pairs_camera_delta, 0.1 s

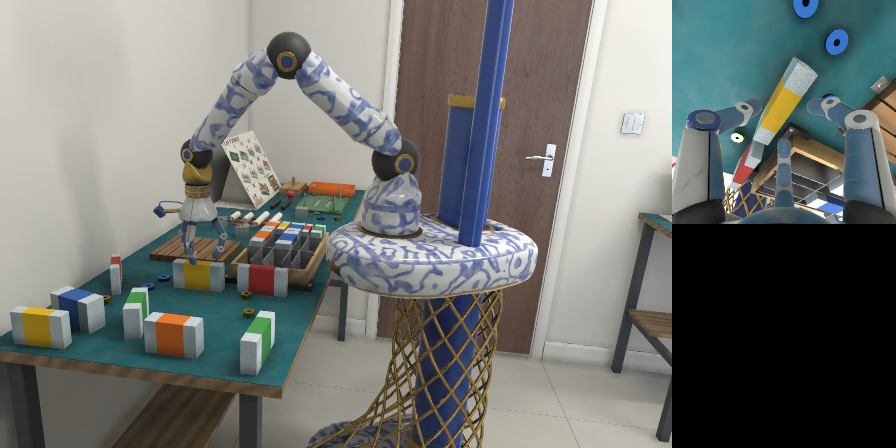R -342 75 1286, -5 96 27, 12 -26 96, 60, tips 0 -37 147, 33 19 146, -33 19 146. Base. Camera 1342, 5 -96 -28

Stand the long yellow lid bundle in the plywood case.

position x=-1 y=+13 z=+4 grip=-20 thumb thumb_x=+0 thumb_y=+12 thumb_z=+0 index index_x=-10 index_y=-6 index_z=+0 middle middle_x=+10 middle_y=-6 middle_z=+0
